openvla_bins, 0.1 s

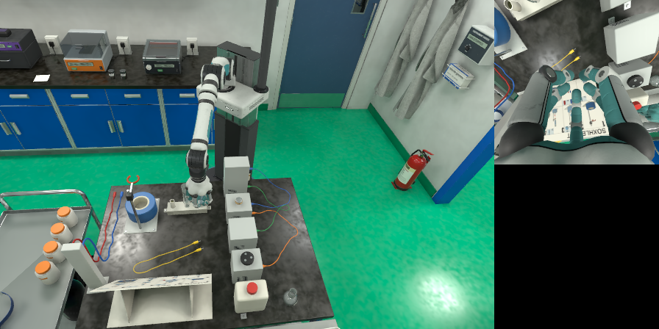R -203 157 1256, -8 70 71, 41 67 -62, 25, tips 0 -20 147, 19 -7 147, 12 17 146, -12 16 147, -19 -6 147. Base. Camera 1330, 8 -70 -71

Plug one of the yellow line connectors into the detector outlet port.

128 128 128 128 128 128 39 128 128 128 128 128 128 128 128 128 128 128 128 128 128 128 137 123 130
